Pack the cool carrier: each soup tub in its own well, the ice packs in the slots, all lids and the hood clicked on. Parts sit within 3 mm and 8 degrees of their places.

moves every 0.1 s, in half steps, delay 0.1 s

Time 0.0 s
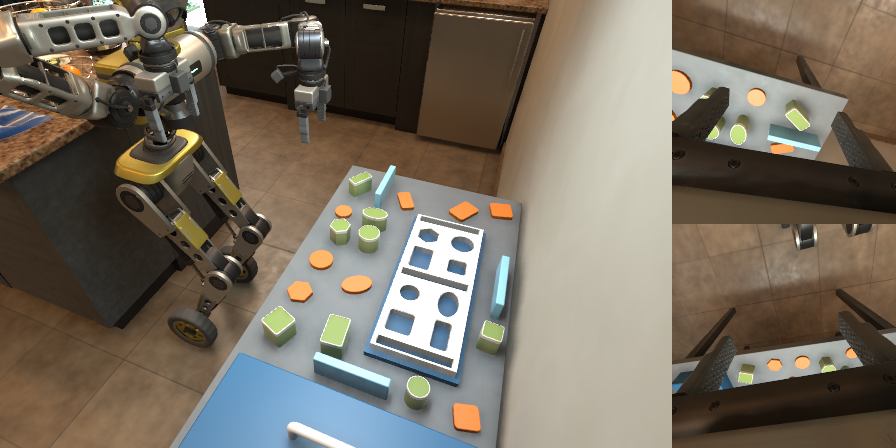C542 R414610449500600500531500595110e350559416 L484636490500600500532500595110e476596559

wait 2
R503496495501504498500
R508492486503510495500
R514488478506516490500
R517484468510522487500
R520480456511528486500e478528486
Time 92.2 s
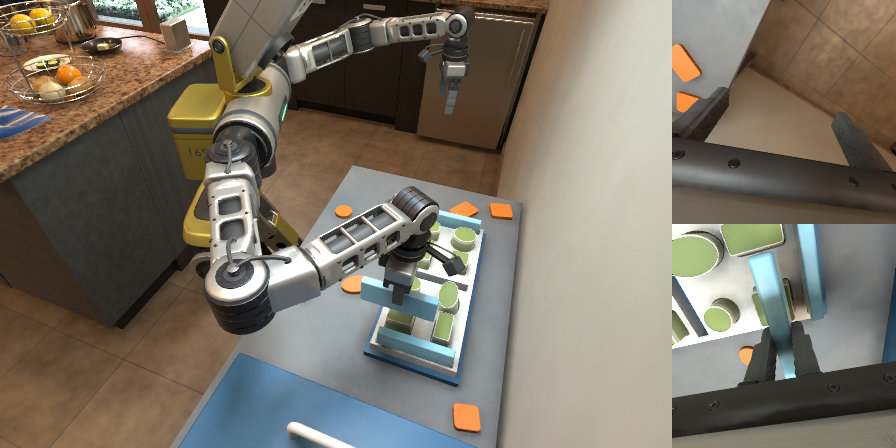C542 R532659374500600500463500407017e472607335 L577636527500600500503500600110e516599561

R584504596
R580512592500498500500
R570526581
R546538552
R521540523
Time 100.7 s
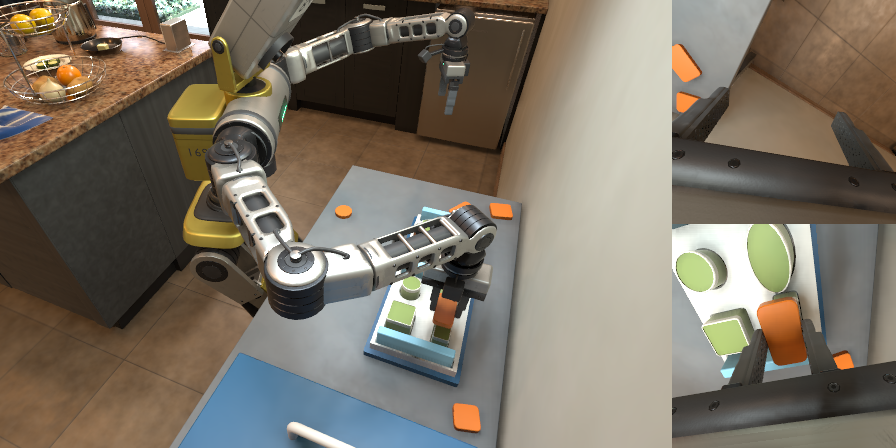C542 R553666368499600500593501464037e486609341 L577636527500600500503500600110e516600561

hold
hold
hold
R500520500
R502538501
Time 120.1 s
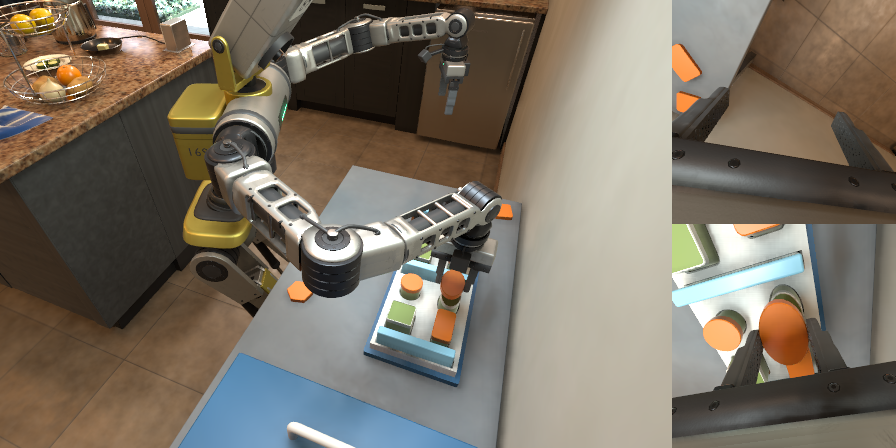C542 R560666385499600500593501462047e498607349 L577636527500600500503500600110e516599561

hold
hold
hold
R500522500500498500500
R499540502500496500500
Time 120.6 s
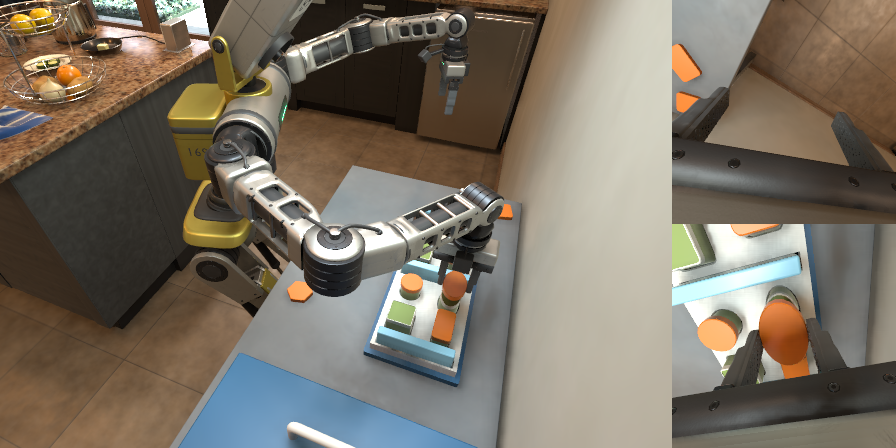C542 R561667385500600500593500464047e499607349 L577636527500600500503500600110e516599561

R499538502500496500500
R500524500
R500518500
R500518500
R500518500
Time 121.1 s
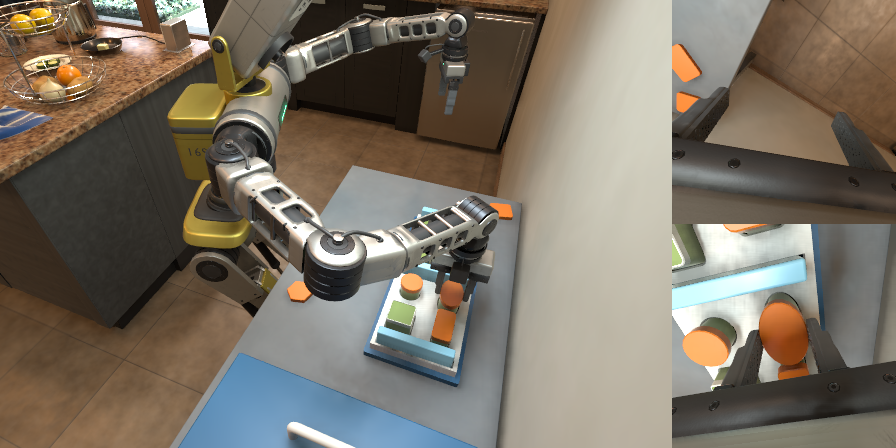C542 R561675385500600500594500466047e499610349 L577636527500600500503500600110e516599561

R500520500
R500520500500500500500
hold
hold
R499510497500500500510 L484502499
R499502497500500500508 L466500502
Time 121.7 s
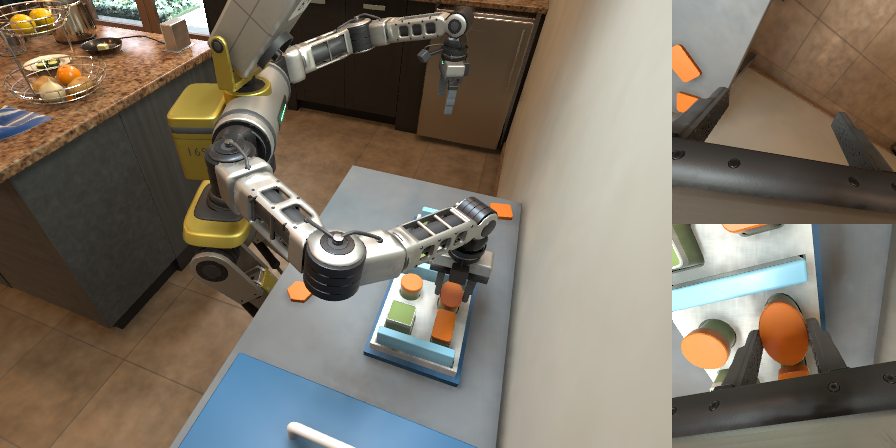C542 R561675385500600500594500466052e499610350 L576636528500600500503500600110e516599561

R500490500 L457498504
R501482503 L460498504
R500472500 L477502500
R501452498
R501424498
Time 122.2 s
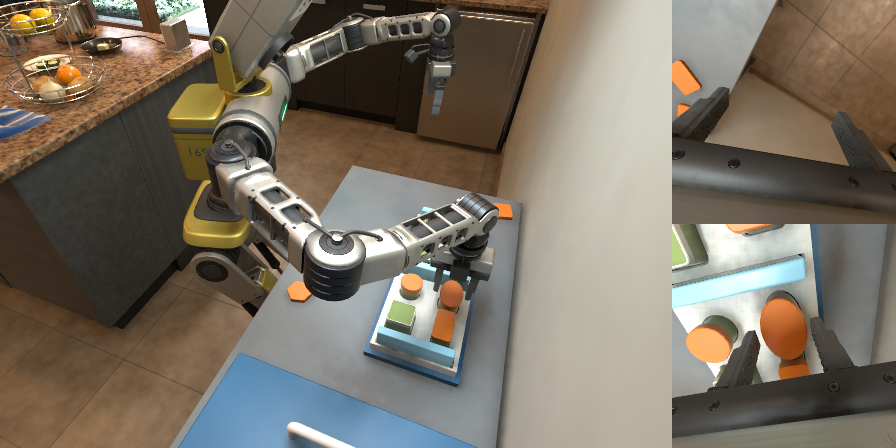C542 R561671385500600500594500466055e499610349 L568636528500600500503500600110e511601567

R500408500
R500420500
R500446500
R502472501 L500500500
hold
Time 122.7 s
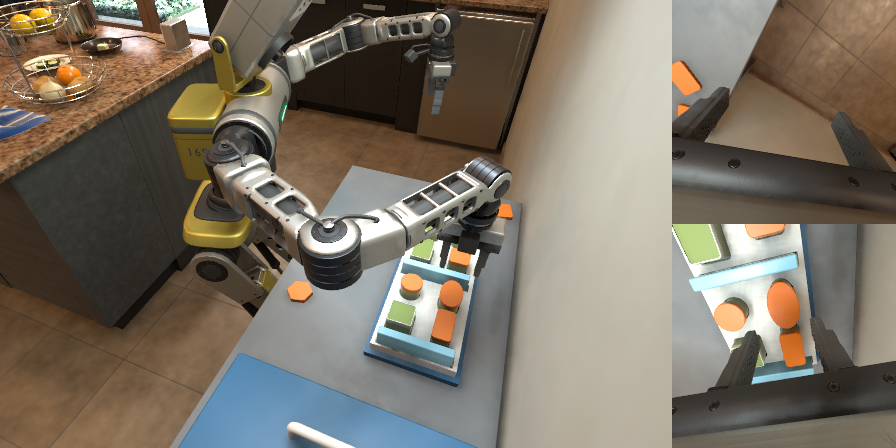C542 R561653385500600500594500466055e498603349 L568636528500600500503500600110e511601567

hold
hold
B500500497
B500500488
B500500474
R498502496 B500500460
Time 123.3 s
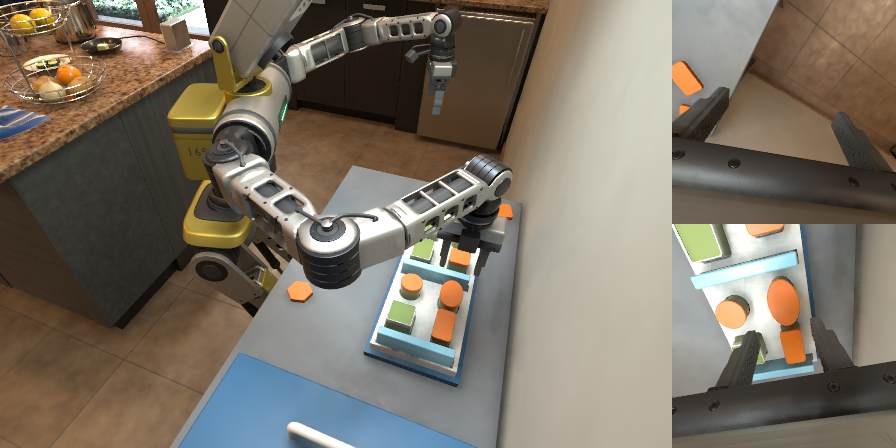C542 R560652384500600500593500464055e497603349 L569636526500600500504500600110e512601566

B500500449
L499500497 B500500439
L501500498 B500500432
R498500499 B500500427
L501500498 B500500424
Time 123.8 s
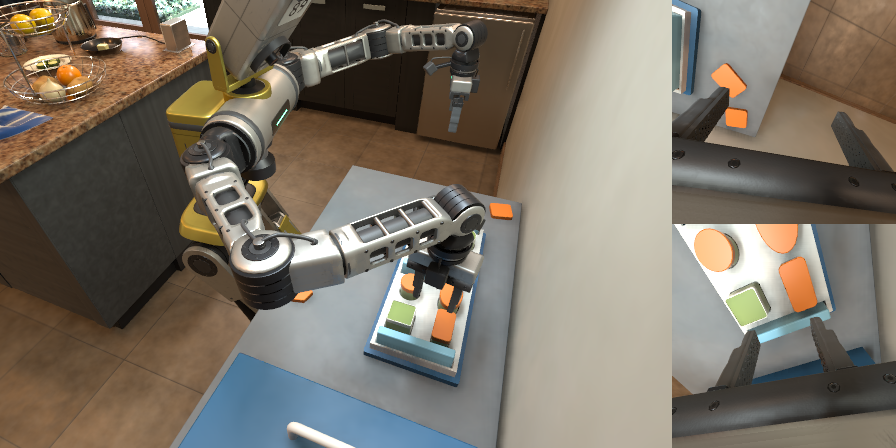C542 R542652362500600500585500447055e473603340 L579636500500600500524500597110e531601550

B500500424
B500500427
B500500433
B500500441
B500500451
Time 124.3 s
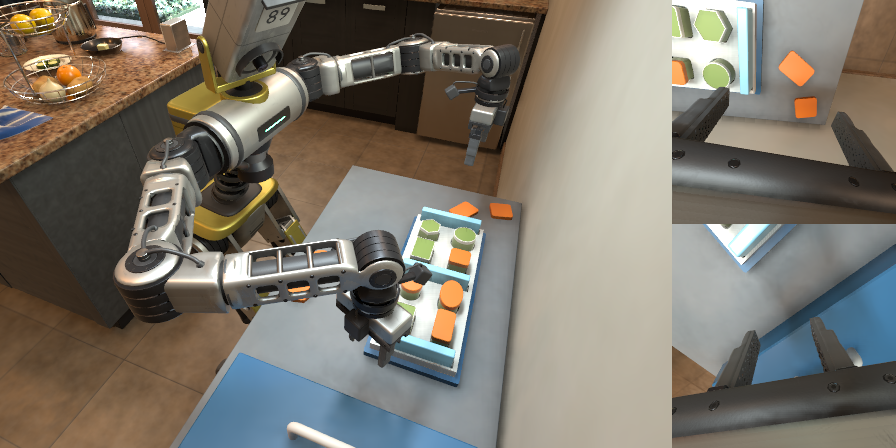C542 R510652338500600500567500426055e438603335 L584636461500600500549500587110e552601522

R502500501 L499500502 B500500463
B500500476
L501500503 B500500489
R503500502 L502500504
hold
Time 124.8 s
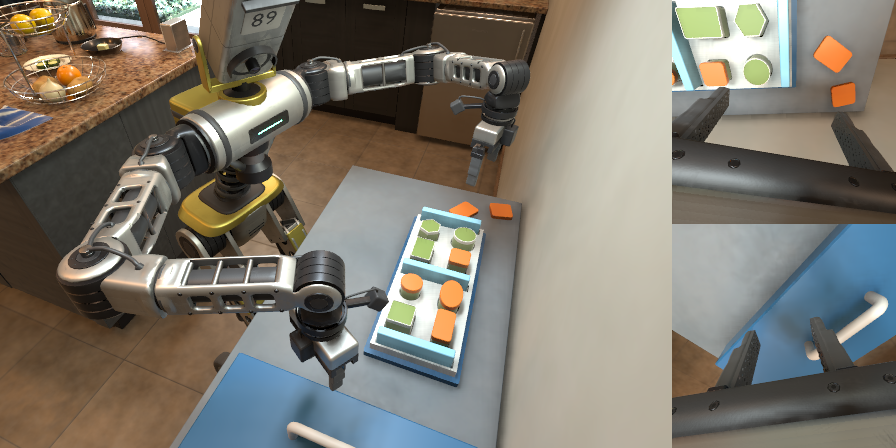C542 R495652331500600500558500418055e423603337 L582636444500600500560500580110e558601509

hold
hold
L501510506500514500460
L505524515500530500460
L508540526500550500460
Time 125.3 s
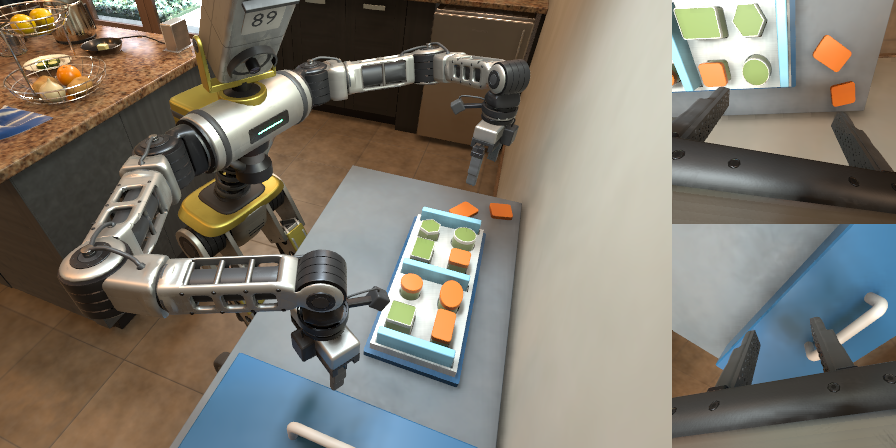C542 R495652331500600500558500418055e424603337 L583637445500600500562500578108e558601510

L508550533500566500500
L508558536500574500500
L508560536500576500500
L507560537500578500500
L509558539500578500500e491512537
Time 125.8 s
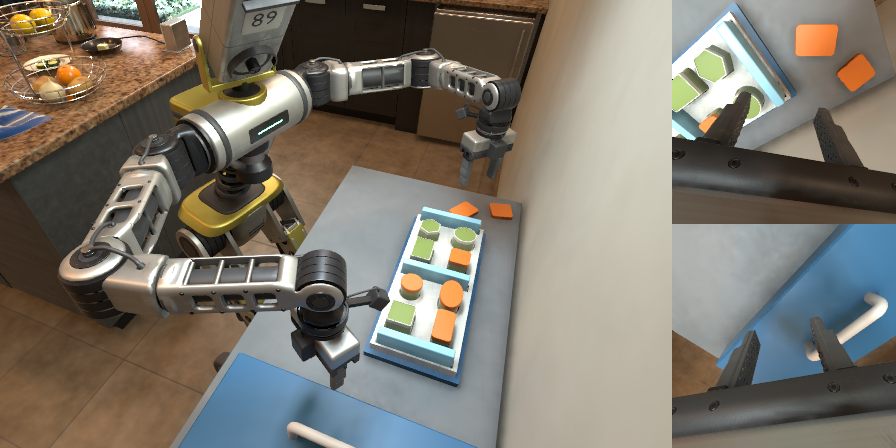C542 R495652331500600500558500418055e423603337 L585650453500600500595500531068e557608518

L510558537500578500500
L510558537500578500500
L509560539500578500500
L508560536500578500500
L509560534500574500500
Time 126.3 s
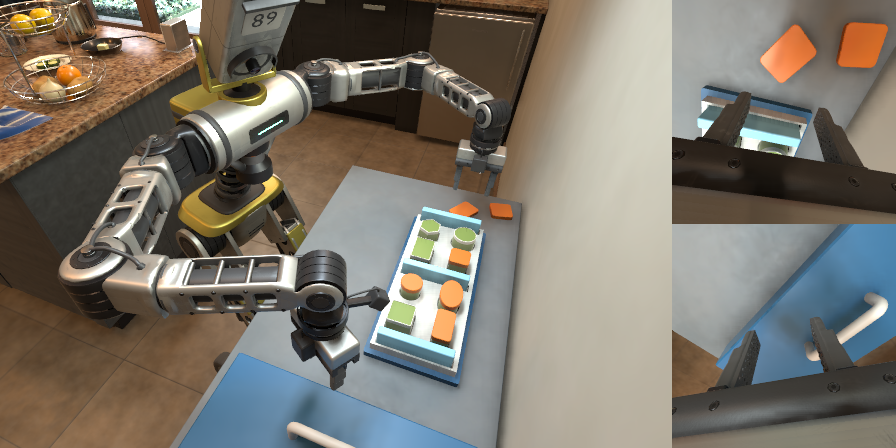C542 R495652331500600500558500418055e423603337 L587666463500600500592500460068e554612527

L508556533500568500500
L506548525500550500500
L504538517498532499500
L503520507498516499500
L499506502
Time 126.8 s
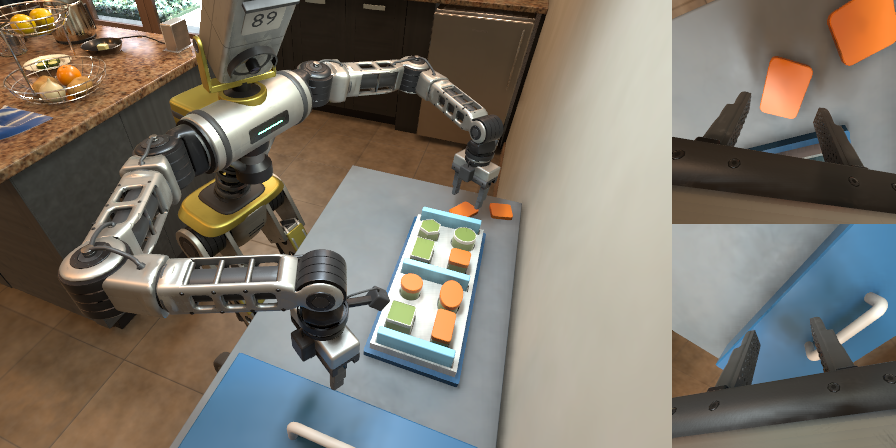C542 R495652331500600500558500418055e423603337 L589679470500600500559500419068e552616532

hold
hold
L503520499
L504540500
L502548501
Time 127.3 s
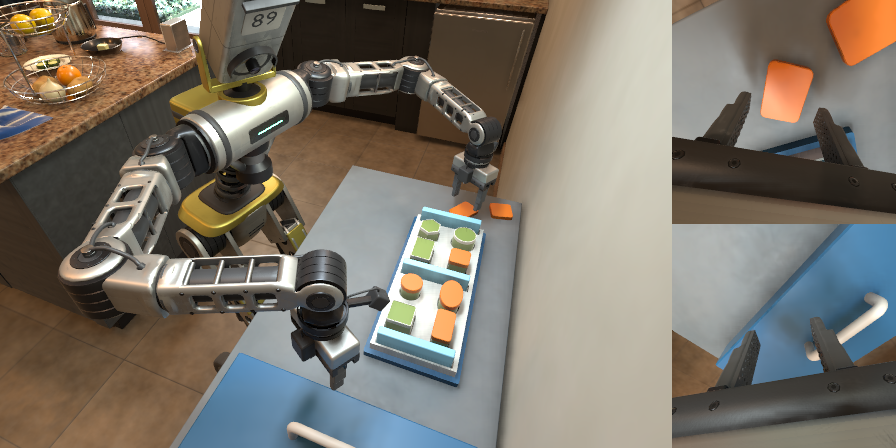C542 R495652331500600500558500418055e423603337 L589682470500600499557499418068e551617532

L500542500e503506492
L500526500
L500508500501500498460
L500500500501500498460
L500498500500500500460
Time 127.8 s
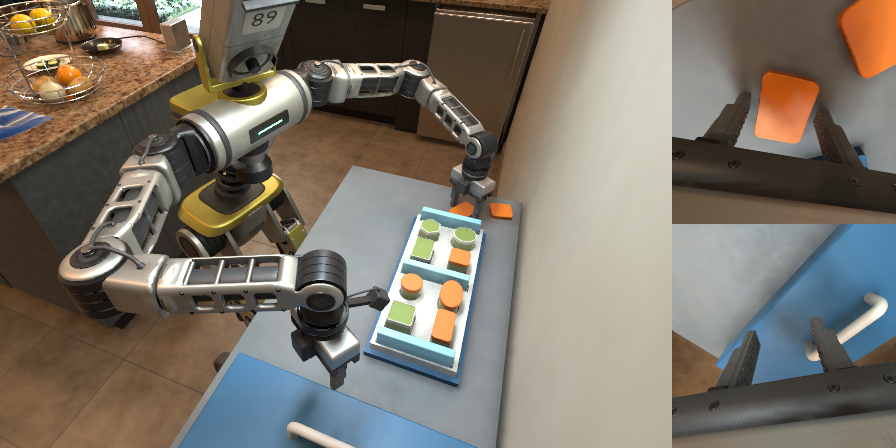C542 R495652331500600500558500418055e424603337 L589690471500600500557500418060e552618530

L500500500500500500490
L500500500500500500490
L500500500500500500490
L500496500
L498476496500498500500
L492452490500496500500
L481422474500492500500
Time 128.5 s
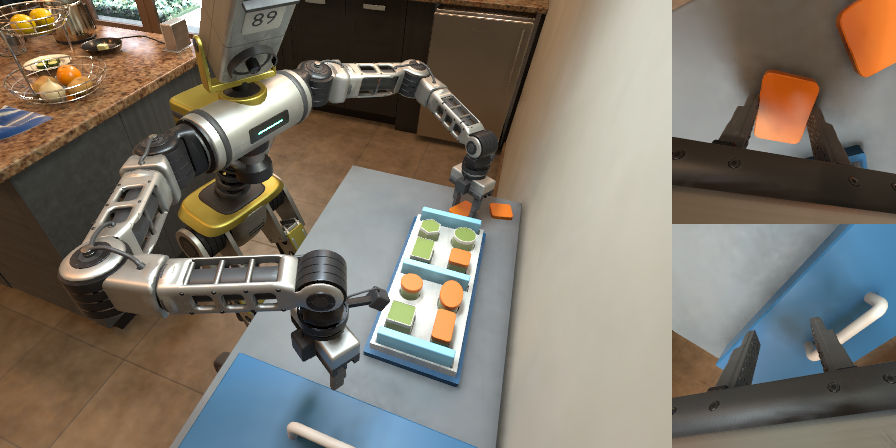C542 R495652331500600500558500418055e423603337 L589688470500600500558500418051e552618530

L468406457500486500500
L451412435502478501500
L437434419501474503500
L429462406499470502500e521490435
L423484401500468500500e520494425
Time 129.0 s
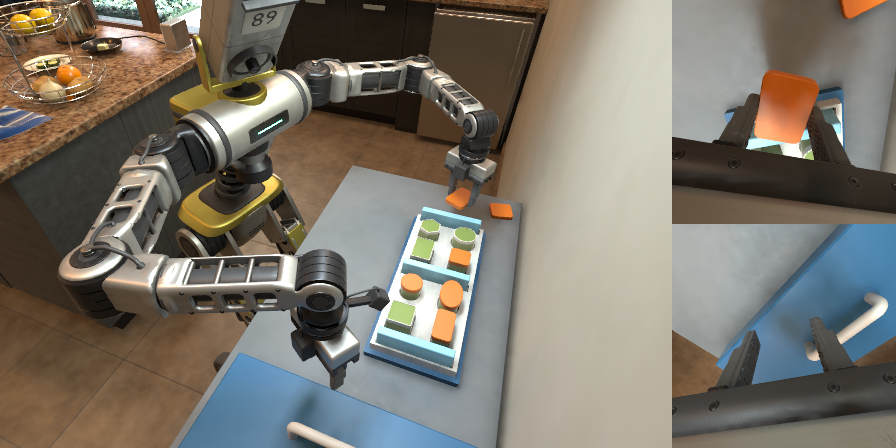C542 R495652331500600500558500418055e423603337 L579668457500600500570500428051e555613525

L419496398500466500500e518498414
L422496398500466500500
L424496402499466502500
L431500410499470502500
L447506434500478500500
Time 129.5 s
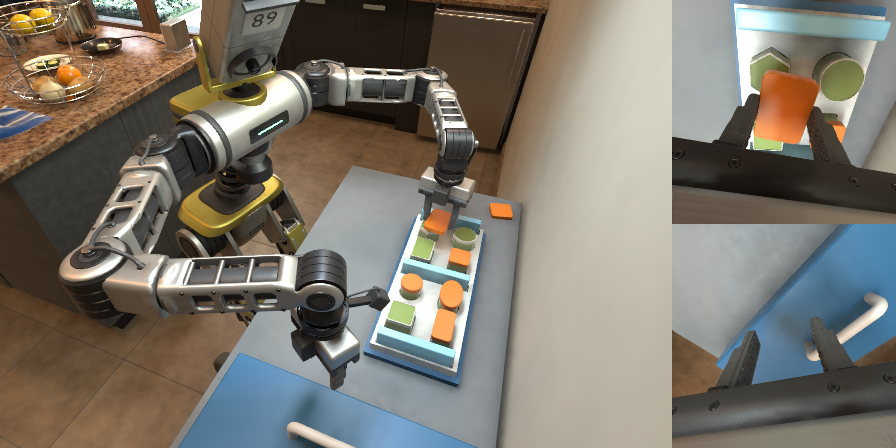C542 R495652331500600500558500418055e424603337 L559665430500600500588500452051e559613501

L467510458500486500500
L485510482
L497504493497498501500
hold
hold
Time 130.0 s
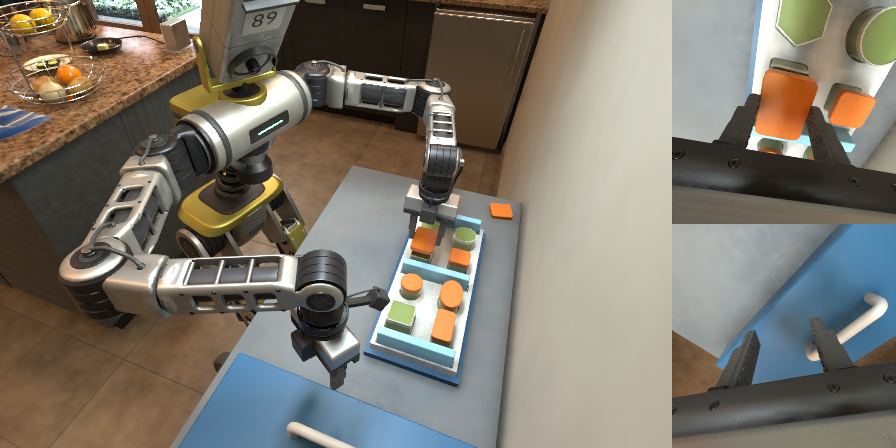C542 R495652331500600500558500418055e424603337 L551667419500600500593500463051e558615491

L501514503
L501528503
L501530503
L500522500
L500518500
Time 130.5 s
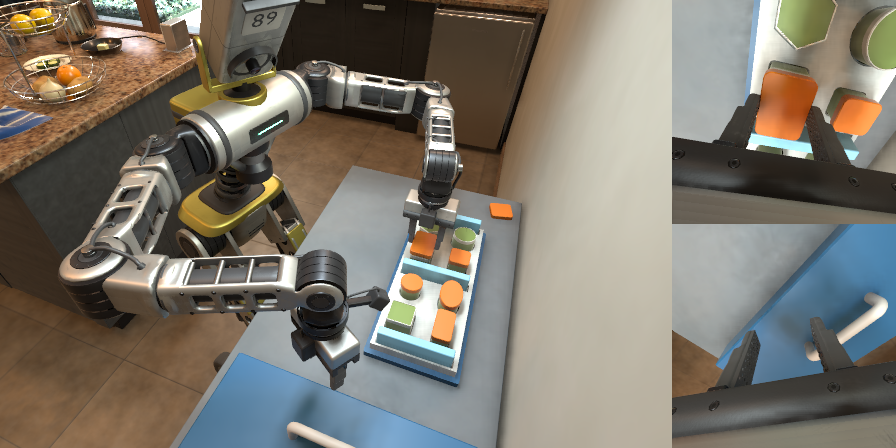C542 R495652331500600500558500418055e423603337 L551671420500600500593500463051e558617492

L500518500
L500516500
L500518500
hold
hold
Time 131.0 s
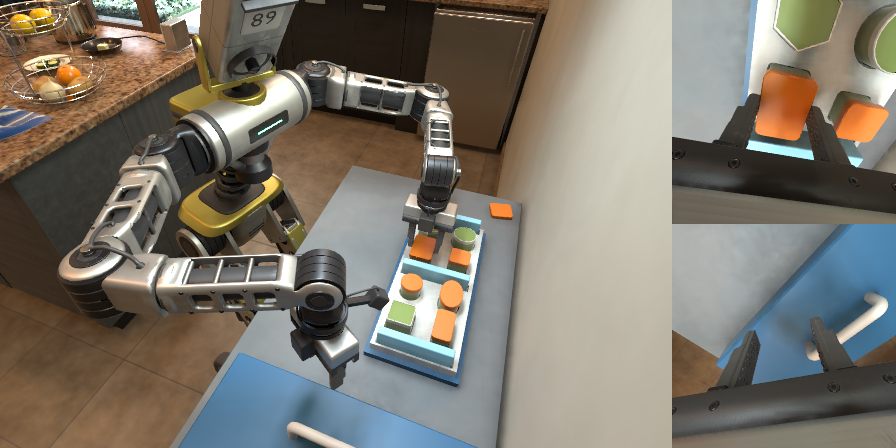C542 R495652331500600500558500418055e424603337 L551674420500600499593500463051e558618492

L500508500503498499510
L500502500503500499508
L500498500500500500500
L497488501
L487478502e502486501
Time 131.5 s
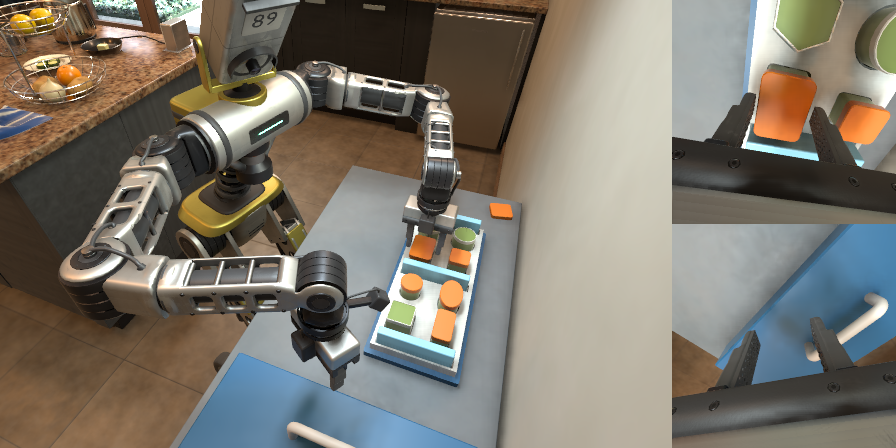C542 R495652331500600500558500418055e423603337 L551674420500600500593500463059e558618491

L470474503e501484498
L430480506500498500500e499490490
L391494508500496500500e497502479
L374506509e494510468
L372514510502496501517e489514453
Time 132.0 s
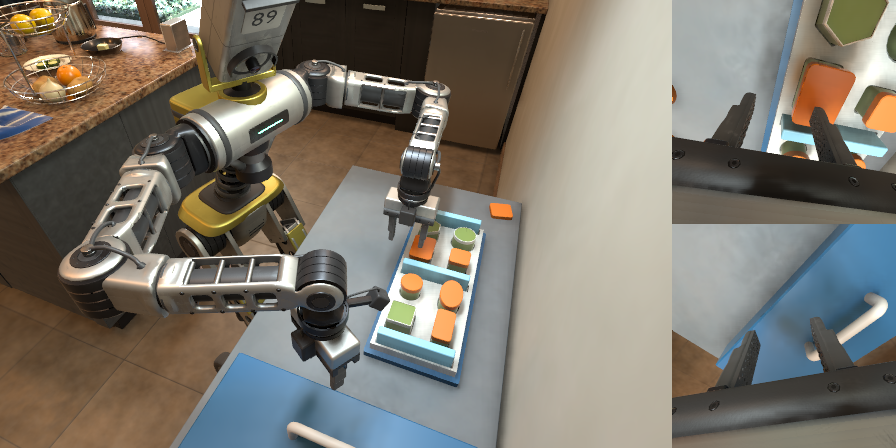C542 R495652331500600500558500418055e424603337 L537669421500600500594500465059e558616490

L371522512502496501500
L371526512500496500500
L376528510
L386528509501498503500
L418528508501498503500
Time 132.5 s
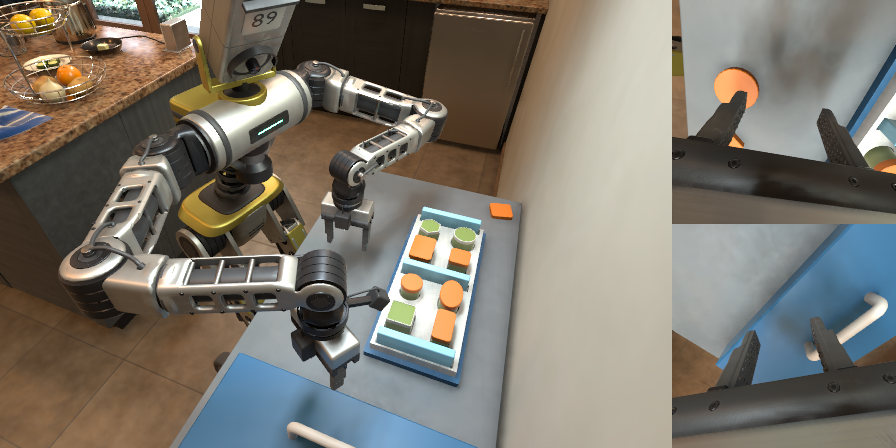C542 R495652331500600500558500418055e424603337 L503675423501600500595499468076e553622474

L450526504
L477516502
hold
hold
hold
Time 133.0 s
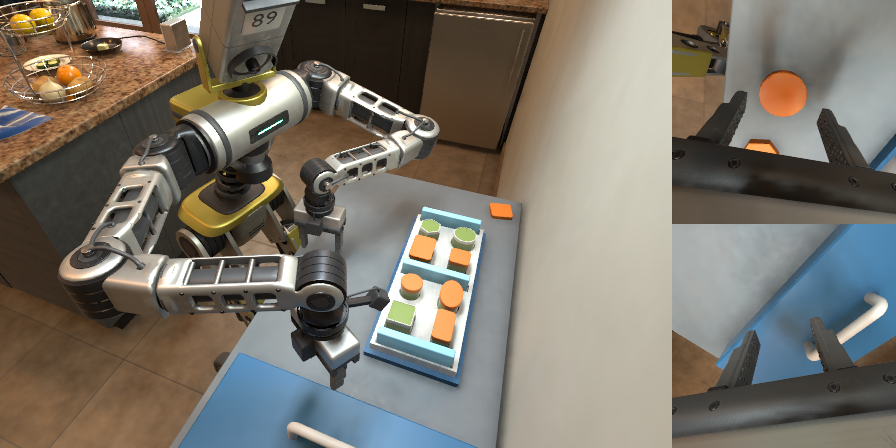C542 R495652331500600500558500418055e424603337 L490680424500600500595500468076e548627466

L498522499
L497542501
L499548502
L500542500
L501526498
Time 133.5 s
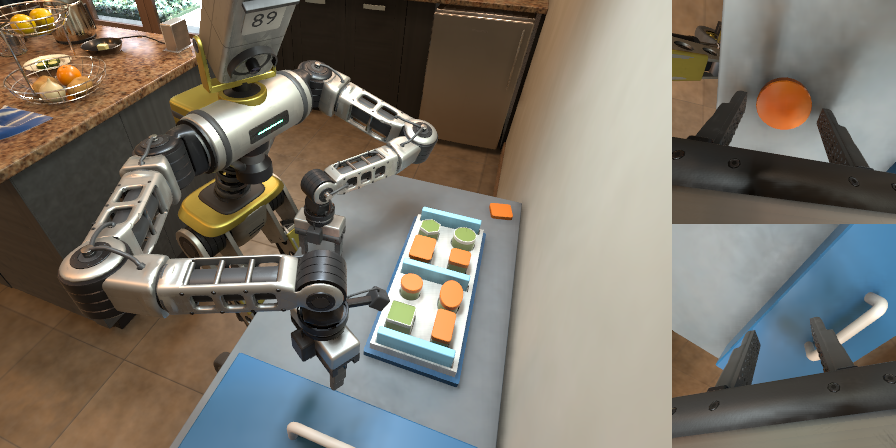C542 R495652331500600500558500418055e423603337 L490688424500600500595500468076e548630467

L500508500500500500460
L500500500500498500460
L500500500500498500460
L500500500500500500490
L500500500500500500490
L500500500500500500490
L502496501
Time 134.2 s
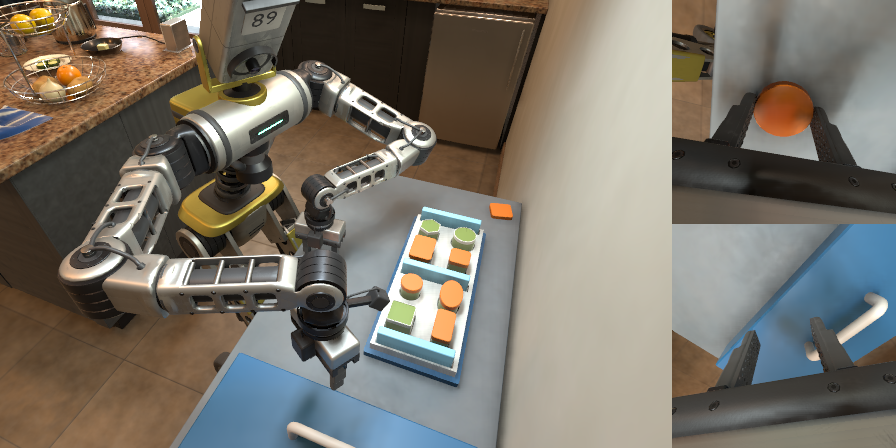C542 R495652331500600500558500418055e423603337 L490690424500600500595500469059e547632468

L509482501
L521466501
L550454503500502500500
L582450504
L603452508500502500500e537450570
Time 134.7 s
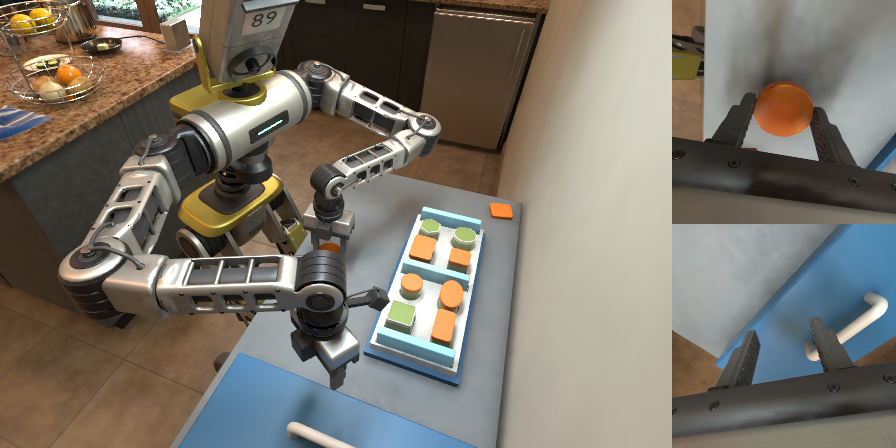C542 R495652331500600500558500418055e423603337 L497682425500600500595500468059e550628471

L611456507
L611460507500502500500
L611462507
L613466507501502498500
L613472507
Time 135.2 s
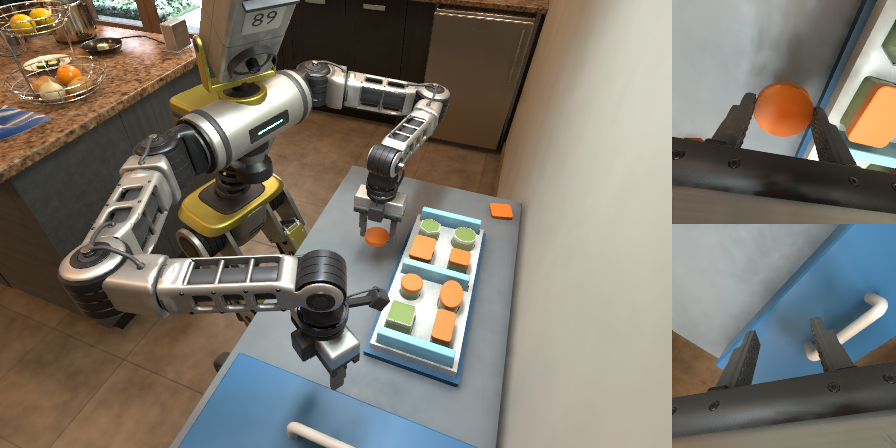C542 R495652331500600500558500418055e423603337 L527671427499600500594501467059e558617490

L615480508
L617486509498502499500
L618488507498504499500
L616488506
L611492507e501488503
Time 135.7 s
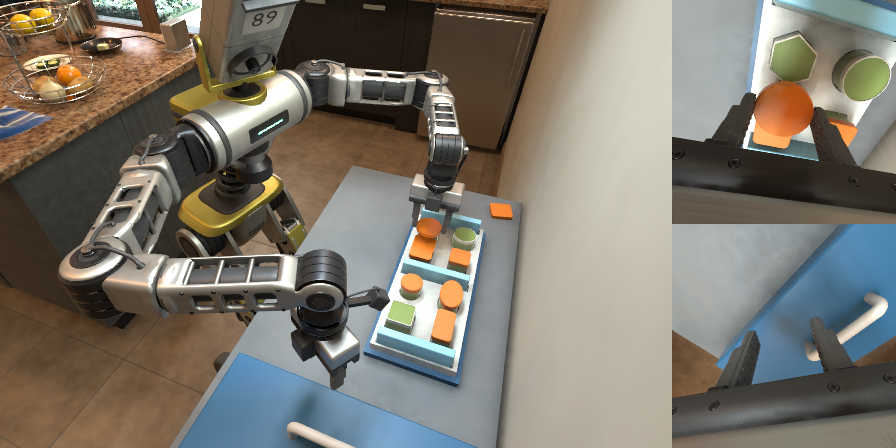C542 R495652331500600500558500418055e423603337 L558666429499600500594501465059e559614501

L600496505501502498500e500488496
L573502503
L546508502
L521506501
L507504500
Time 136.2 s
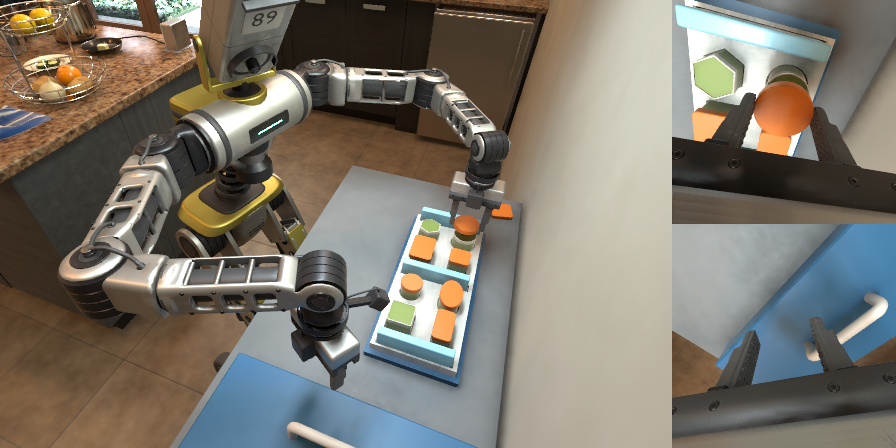C542 R495652331500600500558500418055e423603337 L578666431500600500593500464059e559612500

hold
hold
L499520502
L501536503
L501536503
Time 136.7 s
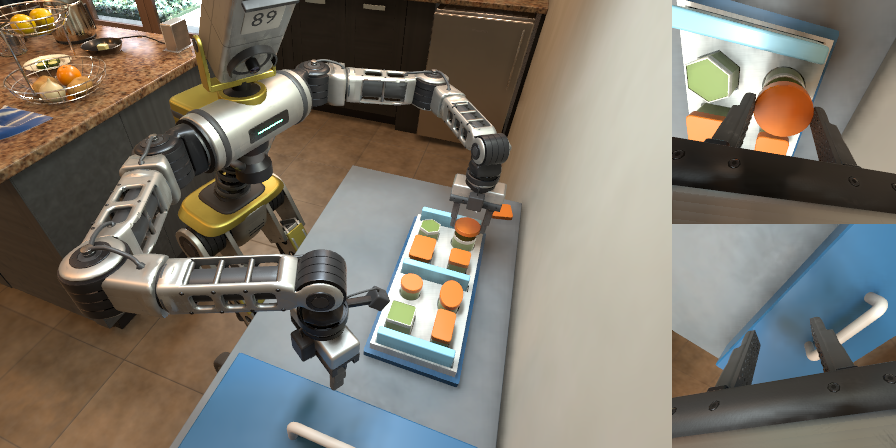C542 R495652331500600500558500418055e423603337 L578669431500600500593500464059e559613500

L500526500
L500520500
L500518500
L500516500
L500518500
